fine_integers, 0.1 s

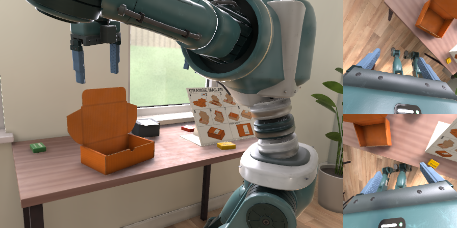R 345 -266 371, 14 17 -97, 1 -98 -17, 103. L 338 269 369, 14 -17 -98, -1 -99 17, 102. Base. Camera -139 748 410, 48 -85 -20, -87 -50 4
34508,-26587,37088,-29600,79,-2125,10260,33823,26929,36854,29622,57,2078,10182,0,0,0

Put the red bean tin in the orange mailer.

34495,-26619,37088,-29591,80,-2134,10260,33806,26876,36899,29633,51,2079,10182,-2157,-2960,797
